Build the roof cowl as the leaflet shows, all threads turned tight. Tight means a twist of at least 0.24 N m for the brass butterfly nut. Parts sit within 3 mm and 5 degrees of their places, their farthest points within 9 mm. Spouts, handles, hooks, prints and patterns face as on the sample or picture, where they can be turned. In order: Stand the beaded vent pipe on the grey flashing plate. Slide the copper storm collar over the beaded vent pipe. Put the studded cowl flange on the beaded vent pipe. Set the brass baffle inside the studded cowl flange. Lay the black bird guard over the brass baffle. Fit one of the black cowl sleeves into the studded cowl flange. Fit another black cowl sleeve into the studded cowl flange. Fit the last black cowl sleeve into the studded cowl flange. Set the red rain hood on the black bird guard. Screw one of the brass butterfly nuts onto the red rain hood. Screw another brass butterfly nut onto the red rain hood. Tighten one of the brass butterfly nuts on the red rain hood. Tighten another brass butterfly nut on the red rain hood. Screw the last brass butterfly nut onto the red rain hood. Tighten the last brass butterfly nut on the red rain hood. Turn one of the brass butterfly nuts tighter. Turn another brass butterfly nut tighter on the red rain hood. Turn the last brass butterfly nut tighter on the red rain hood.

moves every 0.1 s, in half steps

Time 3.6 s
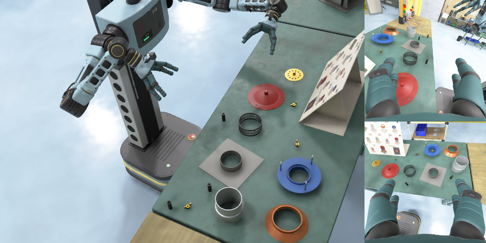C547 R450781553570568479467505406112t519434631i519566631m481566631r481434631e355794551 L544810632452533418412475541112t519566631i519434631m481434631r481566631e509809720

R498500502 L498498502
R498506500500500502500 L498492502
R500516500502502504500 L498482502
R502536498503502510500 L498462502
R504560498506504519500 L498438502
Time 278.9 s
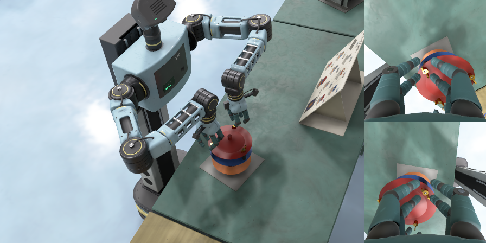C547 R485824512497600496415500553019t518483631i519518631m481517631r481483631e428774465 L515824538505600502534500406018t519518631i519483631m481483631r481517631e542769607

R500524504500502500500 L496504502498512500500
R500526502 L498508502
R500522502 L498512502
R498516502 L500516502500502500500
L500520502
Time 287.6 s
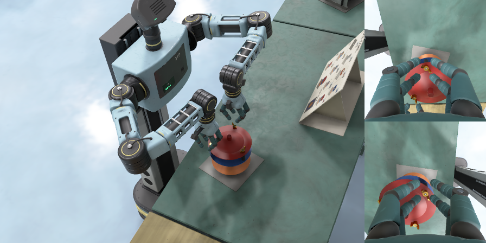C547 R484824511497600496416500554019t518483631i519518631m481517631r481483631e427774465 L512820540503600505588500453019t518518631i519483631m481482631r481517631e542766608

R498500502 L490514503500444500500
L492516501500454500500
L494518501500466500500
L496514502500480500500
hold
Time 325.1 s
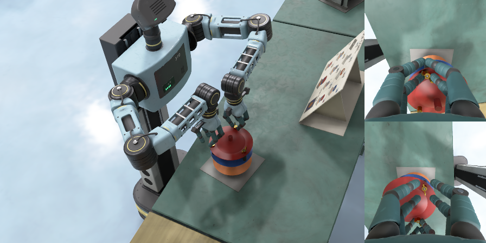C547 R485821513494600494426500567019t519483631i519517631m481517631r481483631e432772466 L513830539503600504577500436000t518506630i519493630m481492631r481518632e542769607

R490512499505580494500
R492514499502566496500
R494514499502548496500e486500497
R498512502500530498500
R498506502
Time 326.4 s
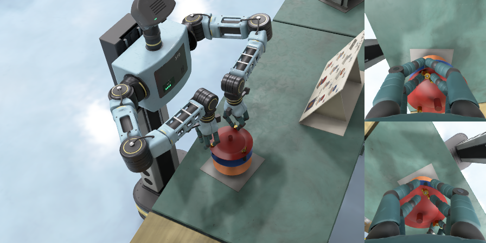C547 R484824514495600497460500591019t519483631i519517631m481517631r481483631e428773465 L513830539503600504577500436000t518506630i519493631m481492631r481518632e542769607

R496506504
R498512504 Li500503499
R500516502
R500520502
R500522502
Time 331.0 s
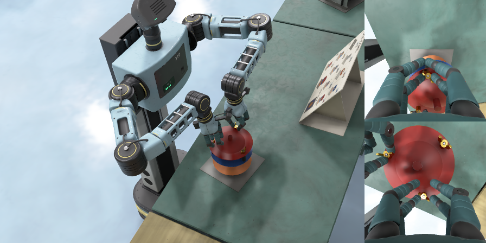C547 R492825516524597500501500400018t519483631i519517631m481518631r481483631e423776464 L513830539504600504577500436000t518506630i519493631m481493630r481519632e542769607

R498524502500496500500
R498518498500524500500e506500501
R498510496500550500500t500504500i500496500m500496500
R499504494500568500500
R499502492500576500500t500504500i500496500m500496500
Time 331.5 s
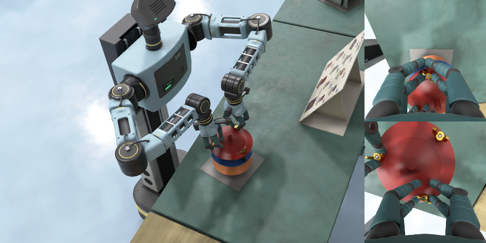C547 R491829515523597496483500402013t519485631i519515631m481516631r481482631e424776464 L513830539504600504577500436000t518506630i519493631m481493630r481519632e542769607

R499502492502576504500t500504500i500496500m500501500
R501502490503572508500t500504500i500496500m500499499r500500501
R505502494503552506500t500504500i500496500r500499500
Rt500504500i500496500
Rt500504500i500496500m500497499
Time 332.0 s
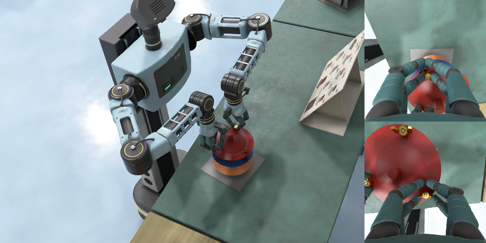C547 R491829513515598490443500418002t519491631i519509631m481519632r481484630e428777465 L513830539504600504577500436000t518506630i519493631m481493630r481519632e542769607

R502500500t500504500i500496500r500497501
Rt500502500i500498500r500498501
Rt500507496i500488494m500485495r500510497
R502500502498498500500t500518489i500472482m500469484r500527487
R502500502498492498500t500521486i500468477m500466480r500531482
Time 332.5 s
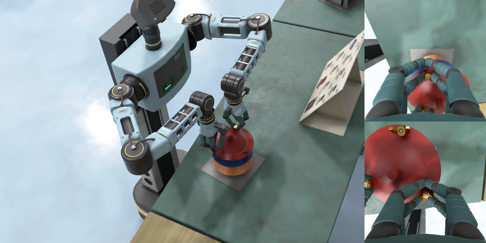C547 R491829513515598489442500418000t519495630i519506630m481510629r481491628e429777465 L513830539504600504577500436000t518506630i519493631m481492630r481519632e542769607

R504498504498484496500t500515492i500476486m500480490r500517491
R504496504496474496500t500507496i500486492m500493497r500503499
R503496506497468494500t500501500i500496498m500502501r500494503
R503498506497468494500t500495501i500502500m500506503r500491504
R503492506498476496500t500495501i500503501r500492504
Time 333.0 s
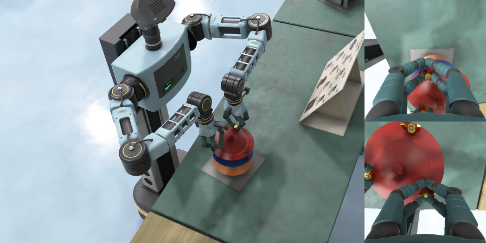C547 R491829514520598491457500410000t519493630i519507630m481510629r481492628e427777465 L513830539504600504577500436000t518506630i519493631m481492630r481519632e542769607

R504482504498486498500t500492501i500507501m500505502r500493503
R504464502498496498500t500491501i500510501m500505502r500494502
R502446502500504500500t500492500i500510500m500505501
R498438502500518500500
R496442502502534502500t500498500i500503500m500504500e517468508
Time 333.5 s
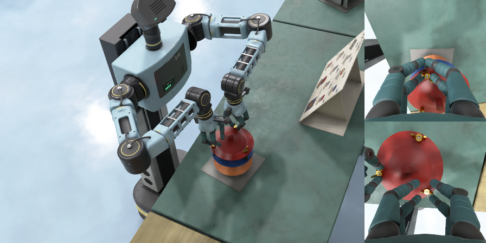C547 R491821514521597491459500409019t519482631i519518631m481517631r481483631e427774465 L513830539503600504577500436000t518506630i519493631m481491631r481518632e542769607

R494460503502554504500m500501500r500499500e525474509
R494478503504570504500e527482509
R492494501504582504500t500501500i500499500e527488509
R492504501504588504500
R492506501506592505500
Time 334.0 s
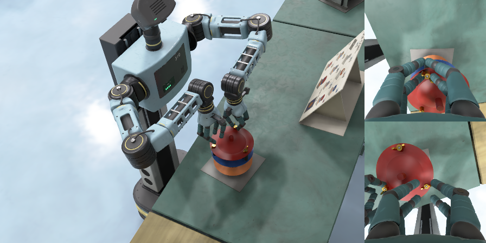C547 R490817514512598485420500440020t519482631i519518631m481518631r481483631e432770467 L513830539503600504577500436000t518506630i519493631m481491631r481518632e542769607

R492508501506592503500
R490508499506592503500
R490508501506590501500
R490508501506590501500
R490508501506590499500
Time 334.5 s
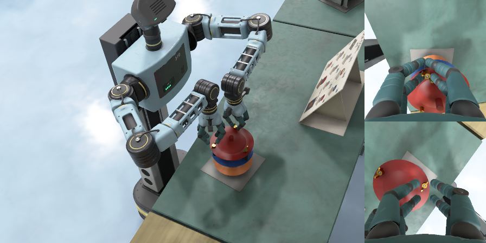C547 R488819513500599486400500503019t519482631i519518631m481518631r481483631e434770467 L513830539503600504577500436000t518506630i519493631m481491631r481518632e542769607

R490508499506592499500 Lt500497499i500504498
R490506499506592497500e486500495
R490506499506592497500
R490506499507592495500 Lt500498500i500504499
R490510499505588494500
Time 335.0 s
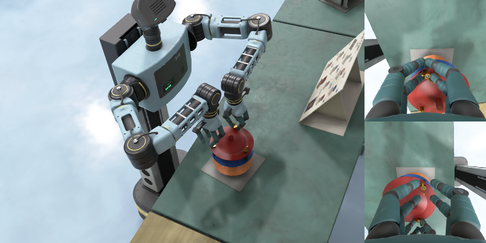C547 R486820513494600493425500566019t519482631i519518631m481518631r481483631e432771466 L513830539503600504577500436000t518506631i519493630m481491631r481518632e542769607

R490512499504580496500 Lt500498499
R492514501502564496500
R494514501502548496500
R496512502500530498500
hold
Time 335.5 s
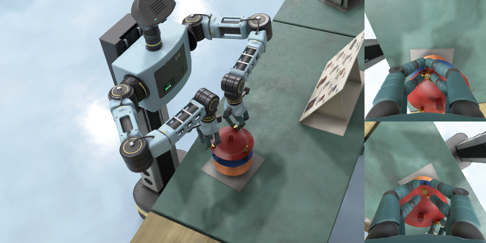C547 R484823513495600498461500592019t519482631i519518631m481518631r481483631e428773465 L513830539503600504577500436000t518506630i519493631m481491631r481518632e542769607

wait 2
Li500503498
hold
Lt500498499
R498500502
R498502502
R498508502500498500500
R498516502
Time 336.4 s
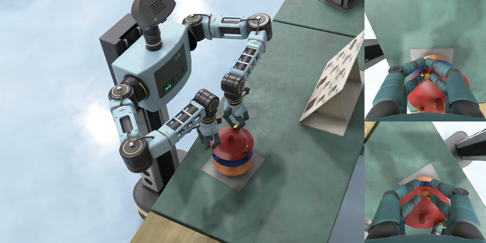C547 R484824512495600498463500593019t519482631i519518631m481518631r481483631e428773465 L513830539503600504577500436000t518506630i519493630m481491631r481518632e542769607

R498524502
R498526502
R498522502
R500516504
hold
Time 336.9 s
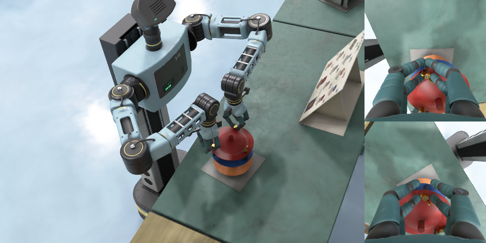C547 R484829512495600498462500593019t519482631i519518631m481518631r481483631e428775465 L513830539503600504577500436000t518506630i519493630m481491631r481518632e542769607

R500504502t500505500i500495500m500495500r500506500
hold
Rt500505500i500495500m500495500
Rt500505500i500495500m500495500r500501500
Rt500505500i500495500m500499500
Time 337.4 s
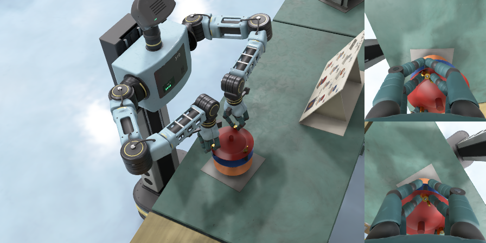C547 R484830512495600498462500593008t519488631i519512631m481514632r481486632e428776465 L513830539503600504577500436000t518506630i519493630m481491631r481518632e542769607

Rt500505500i500495500m500500499
Rt500505500i500495500
Rt500503500i500497500m500498499r500502499
R498500504500504500500t500507496i500489494m500486494r500514494
R497498508500524500500t500516490i500474483m500470485r500529484
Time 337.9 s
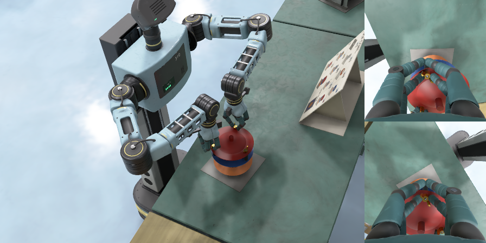C547 R484830512495600498463500593000t519494631i519507631m481513631r481487631e428776465 L513830539503600504577500436000t518506630i519493630m481491631r481518632e542769607

R497498510500550500500t500519487i500469478m500466479r500534479
R499498514500568500500t500513493i500479487m500475487r500525487
R501498514500576498500t500505497i500489494m500485494r500516493e504492502
R501498514500578500500t500499500i500499499m500494498r500506498e504496500
R499498514500574500500t500498500i500500499m500495498r500505498e502498500
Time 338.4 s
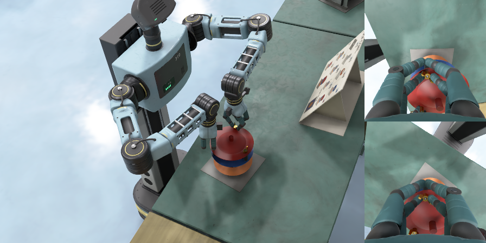C547 R484830515495600500507500600000t519494630i519506630m481513631r481487631e429775465 L513830539503600504577500436000t518506630i519493630m481491631r481518632e542769607

R501498510500558500500i500500499e506500503
hold
R502500496500492500500t500497501i500502500m500494498r500503499
R501500488500452498500t500492501i500508501m500498498r500499499
R502498482500414498500t500490501i500511501m500501499r500496500
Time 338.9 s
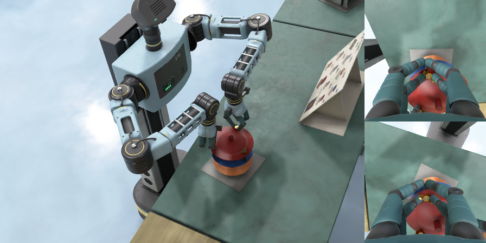C547 R484830516494600501517500599004t519489630i519509630m481516632r481487631e429775465 L513830539504600504577499437000t518506630i519493630m481494630r481521632e542769607

R502496480498390500500r500495500
R504490482498374500500r500495501
R506484484498366500500e500492500
R510480485500362500500r500499500e500490500
R513478487500360500500e504484502
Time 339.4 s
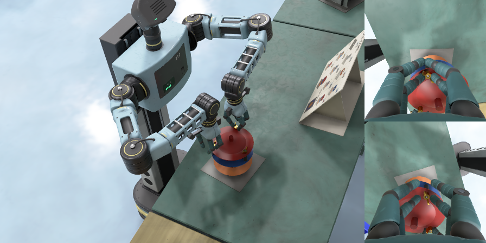C547 R485828511496600497433500574020t519482631i519518631m481518631r481482631e428775465 L513830539504600504577500436000t518506630i519493630m481493630r481519632e542768607

R517478492498358500500t500501500i500499500e508492503
R519480496498358500500e508492503
R520484500498358500500
R520490504498360500500
R517492510490360495500
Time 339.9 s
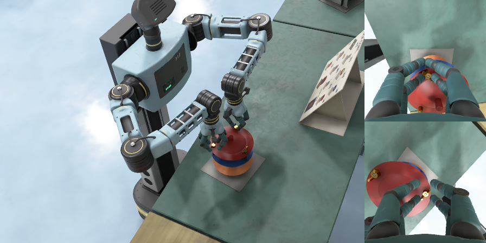C547 R490824510501600495402500479018t519483631i519517631m481517631r481482631e429773466 L513830539504600504577500436000t518506630i519493630m481493630r481519632e542769607

R515496514483358490500
R510496517480358482500
R506496519482360478500
R502498518490368481500e457504490
R500502518495382489500e465504492
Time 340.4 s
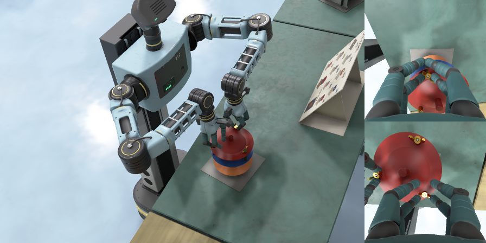C547 R493823513520598493468500405018t519483631i519517631m481517631r481482631e426774465 L513830539503600504577500436000t518506630i519493630m481493630r481519632e542769607

R501512514498416496500
R499522508500450498500
R500526504500476500500
R498524502500496500500
R498516500500524500500
